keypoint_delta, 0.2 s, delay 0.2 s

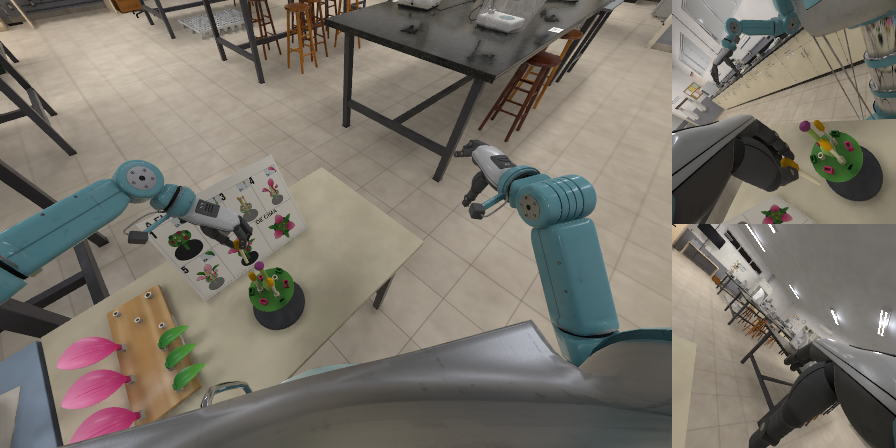R 294 392 425, -2 88 47, -5 -47 88, 96, tips 15 -12 123, 21 106 124, 4 106 125. L -238 497 312, 4 100 1, -100 4 -7, 7, tips 15 -37 124, 22 -61 126, 4 -57 125. Base. Head -13 53. Camera 1538, 0 80 60, 100 0 0

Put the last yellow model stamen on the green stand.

R500500500500500500500500500i500500500 L567515486508501503492501488t501489496i499507498m500503499 B500500500
